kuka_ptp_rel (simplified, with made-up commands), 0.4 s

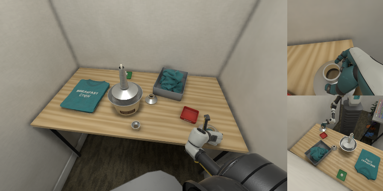R joints -23 29 93 -28 -81 169, 248 -563 48, 51 -49 -71, -71 -70 -2, 41, tips 15 8 124, 15 85 125, 6 43 74, -10 40 64, -21 39 59. Torso joints 446. Base. Head -23 46. Camera 64 -36 750, 64 -27 -72, -39 -92 0

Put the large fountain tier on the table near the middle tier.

PTP_REL {A1 0.39, A2 0.00, A3 -0.43, A4 0.03, A5 0.16, A6 -0.13}
GRIP(41.2)
SET_ring({ring_x 0.0, ring_y 0.0, ring_z 1.2})
